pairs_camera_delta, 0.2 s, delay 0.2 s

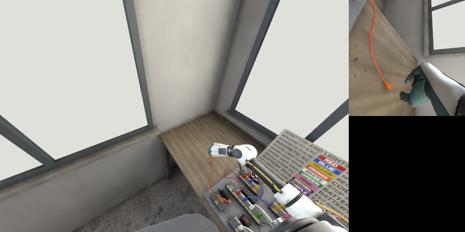R 254 236 759, 2 23 97, -100 -1 2, 12, tips 15 27 124, 15 66 126, 6 43 74, -10 40 66, -21 39 60. Base. Camera 737, 0 -77 -63

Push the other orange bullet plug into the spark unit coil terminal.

position x=+1 y=+32 z=+24 rotation rx=+4.0 ry=-1.5 rz=-1.0 grip=+1 index index_x=+0 index_y=+0 index_z=+0 middle middle_x=+0 middle_y=+0 middle_z=-1 ring ring_x=+0 ring_y=+0 ring_z=+0 little little_x=+0 little_y=+0 little_z=+0 | base forward=+0 left=+0 turn_left=+0.0
